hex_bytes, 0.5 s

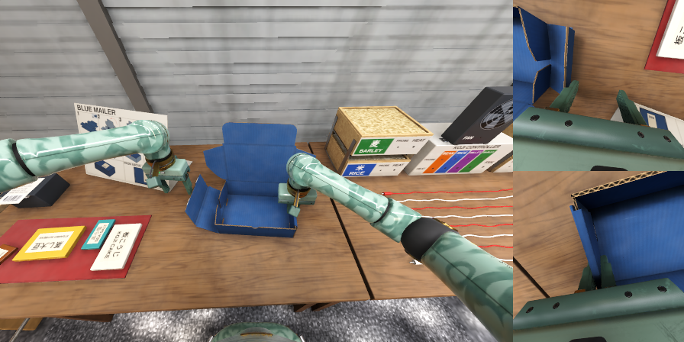R 124 526 320, 1 100 3, -100 0 6, 10. L -259 449 348, 0 100 -1, -100 0 8, 70. Base. Head 0 46. Camera 566, 0 72 69, 100 0 0

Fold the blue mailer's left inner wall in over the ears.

800800800800800800EAA84B4827A38008008005C4800800800800800
